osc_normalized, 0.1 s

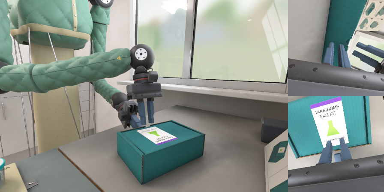R 675 95 847, 21 -4 -98, -19 -98 0, 20. L 615 117 790, 92 -18 -34, 34 -6 94, 12. Base. Camera 988 -217 1004, -72 68 -17, 68 73 2

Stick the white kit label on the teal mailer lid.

[-0.039, -0.071, 0.111, 0.000, -0.007, 0.000, 0.25, -0.054, 0.101, 0.057, 0.000, 0.000, 0.000, 0.32, 0.000, 0.000, 0.000]
